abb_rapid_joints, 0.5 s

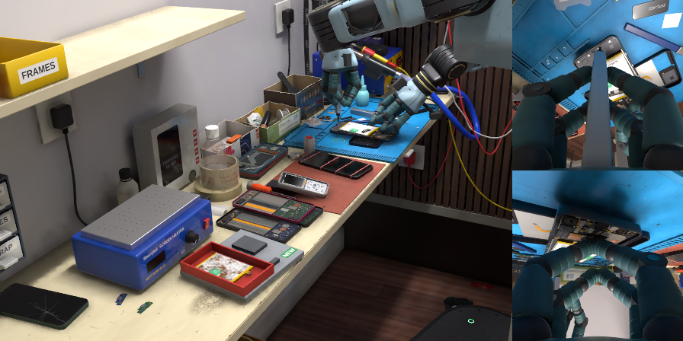R joints 18 44 -70 123 4 -49 -49, 379 -23 41, 54 47 -70, -66 75 -1, 0, tips 17 -9 128, 19 1 126, -19 5 130, -19 -5 129. L joints 68 1 -82 58 -108 94 -55, 484 -6 87, -14 8 -99, -36 -93 -3, 7, tips 18 13 131, 19 -10 131, -19 -3 129, -19 7 131. Torso joints 690. Base. Camera -528 1255 645, 66 -62 -42, -70 -71 -5
T_ROB_R: MoveAbsJ [18.3,43.7,-69.6,122.7,3.6,-49.1,-49.3], vmax, fine, tool0;
T_ROB_R: g_MoveTo 0.0;
T_ROB_R: Set_thumb [17.1,-8.6,128.3];
T_ROB_R: Set_index [18.6,1.1,126.3];
T_ROB_R: Set_middle [-18.6,5.4,129.6];
T_ROB_R: Set_ring [-18.6,-4.8,129.1];
T_ROB_L: MoveAbsJ [68.3,0.9,-81.6,57.9,-108.4,93.6,-54.8], vmax, fine, tool0;
T_ROB_L: g_MoveTo 7.0;
T_ROB_L: Set_thumb [18.1,13.0,130.8];
T_ROB_L: Set_index [18.6,-10.1,130.8];
T_ROB_L: Set_middle [-18.6,-2.9,128.8];
T_ROB_L: Set_ring [-18.6,7.0,131.0];
Set_torso [690.2];
Set_base [0.0,0.0,0.0];

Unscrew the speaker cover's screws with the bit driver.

T_ROB_R: MoveAbsJ [18.1,43.3,-69.8,120.9,3.6,-47.8,-49.2], vmax, fine, tool0;
T_ROB_R: g_MoveTo 0.2;
T_ROB_R: Set_thumb [18.9,1.7,123.9];
T_ROB_R: Set_index [18.6,-12.3,119.2];
T_ROB_R: Set_middle [-18.6,-14.0,117.8];
T_ROB_R: Set_ring [-18.6,14.1,117.9];
T_ROB_L: MoveAbsJ [72.8,3.7,-90.4,65.2,-111.9,88.8,-123.7], vmax, fine, tool0;
T_ROB_L: g_MoveTo 0.0;
T_ROB_L: Set_thumb [18.9,-2.1,124.3];
T_ROB_L: Set_index [19.6,14.1,117.7];
T_ROB_L: Set_middle [-18.6,15.0,118.2];
T_ROB_L: Set_ring [-18.6,-15.2,118.1];
Set_base [-0.1,-0.1,0.0];
